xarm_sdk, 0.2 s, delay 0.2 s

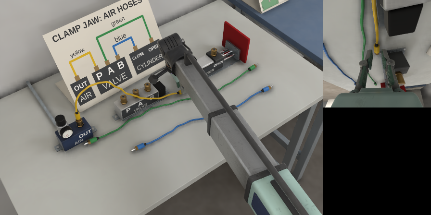R 667 -632 39, -8 -21 -97, 80 -60 6, 23. Base. Camera 275 304 1097, 30 -58 -76, -91 -42 -3
arm.set_servo_cartesian([666.9, -631.7, 39.2, 176.5, 12.4, 52.2])
arm.set_gripper_position(201)
base.move(0.0, 0.0, 0.0)

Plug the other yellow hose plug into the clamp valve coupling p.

arm.set_servo_cartesian([666.8, -631.6, 21.5, 176.0, 10.9, 52.0])
base.move(0.1, 0.2, 0.0)
